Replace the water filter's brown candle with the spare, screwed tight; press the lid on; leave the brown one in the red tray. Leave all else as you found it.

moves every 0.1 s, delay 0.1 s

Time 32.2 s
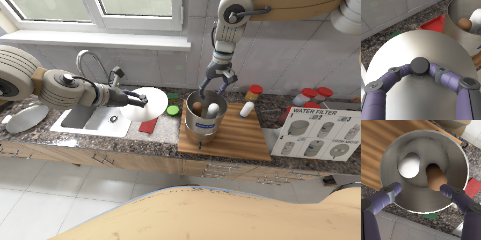C555 R533588344500600500405500469058t500462646i500537646e570505305 L462585335547567557577500436020t500517645i500481645e379546276 E493554

hold
R502498498
hold
hold
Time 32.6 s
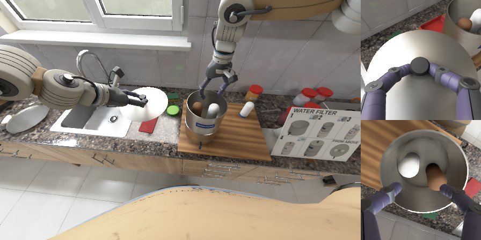C555 R533588344500600500405500469058t500462646i500537646e571505305 L462585335547567557577500436020t500517645i500481645e380546276 E493554

hold
hold
R492507500500490500500t500503500i500496500
R482516503500480500500t500506499i500491499
R473525504501472500500t500503500i500496500
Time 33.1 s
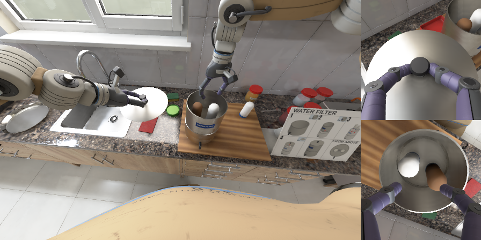C555 R531590345500600499408500460055t500464646i500535646e566507306 L462585335547567557577500436020t500517645i500481645e379546277 E493554

R470530505501469500500t500498500i500502500
R480530503501478500500i500505501
R492526500501491501500
R500520498501498501500
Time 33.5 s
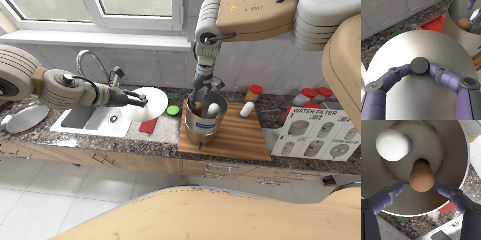C555 R521603347501600500428500431055t500464646i500535646e558515308 L462585335547567557577500436020t500517645i500481645e380546276 E493554

R503514498t500506500i500495500
R502507498t500511500
Ri500495500
Rt500499500i500495500
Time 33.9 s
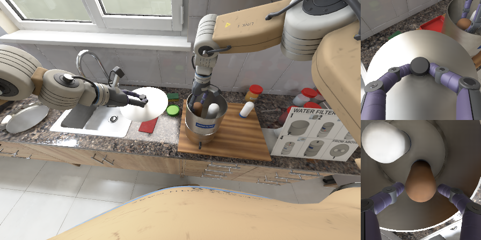C555 R521608347500600500428500431046t500469646i500532647e557517309 L462585335547567557577500436020t500517645i500481645e380546276 E493554

Rt500506499i500491498
Rt500519494i500473491
Rt500532488i500459482
Rt500534485i500456478
Rt500534485i500456478
Rt500533486i500456479
